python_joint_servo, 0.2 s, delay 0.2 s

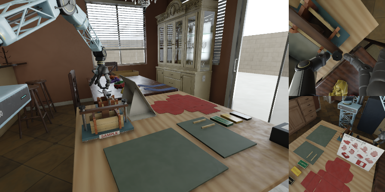R joints -44 54 15 73 -15 55 -67, 559 650 180, 0 -1 -100, -62 78 -1, 41, tips 0 -33 176, 30 125 157, 0 31 178, -30 125 157. Torso joints 528. Base. Camera 411 -574 439, 37 88 -29, 92 -40 -4
arm.servo_j([-0.774, 0.940, 0.254, 1.277, -0.258, 0.966, -1.163])
arm.gripper.move(0.041)
arm.move_thumb(0.000, -0.033, 0.176)
arm.move_index(0.030, 0.125, 0.157)
arm.move_middle(0.000, 0.031, 0.178)
arm.move_ring(-0.030, 0.125, 0.157)
torso.move(0.528)
base.move(0.000, 0.000, 0.000)

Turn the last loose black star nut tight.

arm.servo_j([-0.691, 0.963, 0.406, 1.282, -0.414, 0.985, -1.846])
arm.move_thumb(0.000, -0.034, 0.176)
arm.move_middle(0.000, 0.032, 0.178)
arm.move_ring(-0.030, 0.124, 0.158)
torso.move(0.529)
